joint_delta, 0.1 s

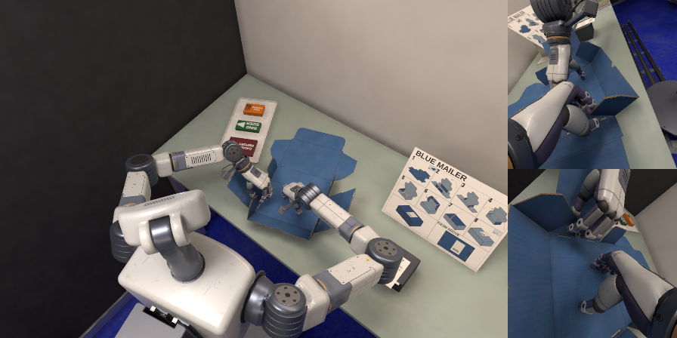R joints 62 32 -88 93 58 -42 12, 536 -20 17, 1 0 -100, 57 82 1, 76, tips 14 3 125, 21 91 126, 3 97 125, -12 94 122, -28 95 107. L joints 63 39 -82 85 107 -61 -46, 494 100 49, -24 -2 -97, -10 100 0, 10, tips 14 -33 124, 21 -57 125, 5 -59 124, -13 -61 123, -28 -55 109. Torso joints 740. Base. Camera -146 -382 1352, 47 35 -81, 45 -89 -12

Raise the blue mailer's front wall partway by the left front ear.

R484499492482501519486485t502506500i500498500m501496501r500500500l500500500 L531505498507487509500525t501511501i500485500m500489501r501487498l500483500 T499 B500500500
